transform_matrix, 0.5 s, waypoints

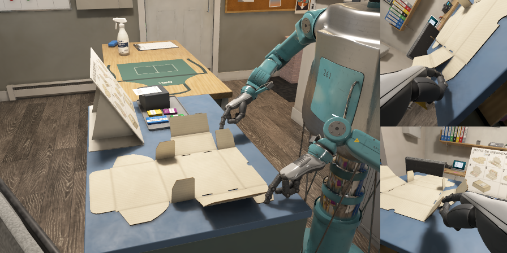R 375 -164 894, 12 55 -83, 99 -6 10, 0, tips 33 78 94, 36 114 119, 5 40 64. L 368 201 854, 9 18 -98, -100 -2 -10, 0, tips 33 -78 94, 28 -110 121, 5 -41 64. Base. Camera 809 801 1430, -23 -86 -45, -97 26 0
right matrix: -0.006 0.993 0.116 0.375 0.835 -0.059 0.547 -0.164 0.550 0.101 -0.829 0.894; gripper: 0.000; thumb: 0.033 0.078 0.094; index: 0.036 0.114 0.119; middle: 0.005 0.040 0.064
left matrix: 0.038 -0.995 0.092 0.368 -0.984 -0.022 0.177 0.201 -0.174 -0.097 -0.980 0.854; gripper: 0.000; thumb: 0.033 -0.078 0.094; index: 0.028 -0.110 0.121; middle: 0.005 -0.041 0.064
base: 0.000 0.000 0.000

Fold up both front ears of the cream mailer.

right matrix: -0.013 0.997 0.080 0.372 0.906 -0.022 0.424 -0.106 0.424 0.078 -0.902 0.890; index: 0.032 0.102 0.124; middle: 0.005 0.040 0.063
left matrix: 0.012 -0.997 0.077 0.367 -0.985 0.001 0.173 0.197 -0.172 -0.078 -0.982 0.851; index: 0.036 -0.105 0.122; middle: 0.005 -0.041 0.063
